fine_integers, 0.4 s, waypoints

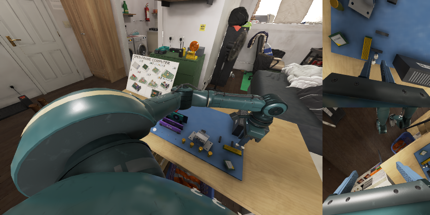R 329 -268 295, 1 1 -100, 0 100 1, 110. L 543 108 62, 0 0 -100, 88 47 0, 26. Base. Head 57 40. Camera 75 71 498, 42 64 -64, 84 -54 0
32853,-26845,29514,24,31322,116,11000,54290,10845,6179,16118,26926,28,2568,0,0,0,9968,6978

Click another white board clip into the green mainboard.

32855,-26846,29514,24,31322,116,11000,54231,10885,2247,16117,26929,26,2568,3,6,2,9960,6975
